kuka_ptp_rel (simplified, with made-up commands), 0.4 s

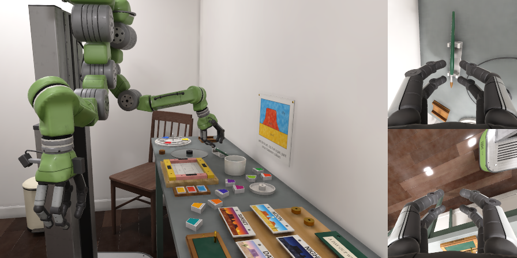R joints 85 -18 66 57 131 133 -34, 115 -596 96, 0 0 -100, 18 98 0, 30, tips 18 -23 147, 18 22 146, -18 23 147, -18 -23 147. L joints -8 -27 54 75 17 -96 58, 512 189 65, 39 15 -91, -85 -33 -42, 24, tips 19 21 146, 18 -20 146, -18 -20 146, -18 19 146. Torso joints 762. Base. Camera 381 -1184 413, 2 98 -20, 100 -2 1

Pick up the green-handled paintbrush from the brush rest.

R: GRIP(29.3)
L: PTP_REL {A1 1.24, A2 4.83, A3 -4.75, A4 -5.20, A5 -2.57, A6 6.86, A7 -2.96}
L: GRIP(0.0)
L: SET_thumb({thumb_x 0.0, thumb_y 5.0, thumb_z 1.8})
L: SET_index({index_x 0.0, index_y -6.9, index_z 3.4})
L: SET_middle({middle_x 0.0, middle_y -6.5, middle_z 4.0})
L: SET_ring({ring_x 0.0, ring_y 7.6, ring_z 3.9})
